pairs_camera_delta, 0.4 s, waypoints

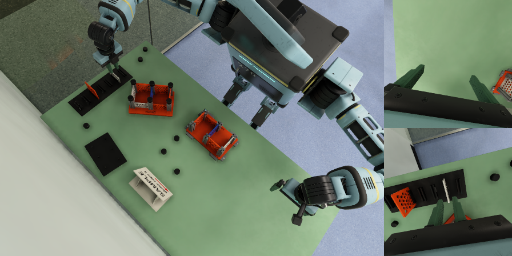R -350 -267 1108, -7 39 92, 67 -66 33, 22. L 335 254 877, -8 40 91, -74 -64 21, 110. Base. Camera 1028, 8 -40 -91

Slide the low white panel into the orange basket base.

R: position x=-11 y=+6 z=+23 rotation rx=-0.6 ry=-0.7 rz=+0.3 | L: position x=+0 y=+0 z=+0 | base forward=+0 left=+0 turn_left=+0.0
